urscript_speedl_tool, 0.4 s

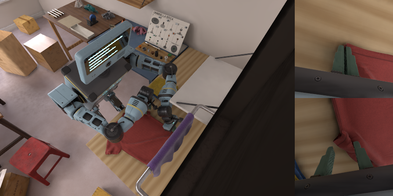R -37 1004 611, -1 100 -1, -61 -1 -79, 40. L 154 1052 458, 39 88 -28, -59 0 -81, 2. Base. Camera 1854, -3 81 58, 100 4 0

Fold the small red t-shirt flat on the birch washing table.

speedl(in_tool([0.009, -0.049, 0.040, 0.00, 0.00, 0.00]), a=5) # right
rq_move(162) # right
speedl(in_tool([0.000, 0.000, 0.000, 0.00, 0.00, 0.00]), a=5) # left
rq_move(253) # left
set_base([0.000, 0.000, 0.000])
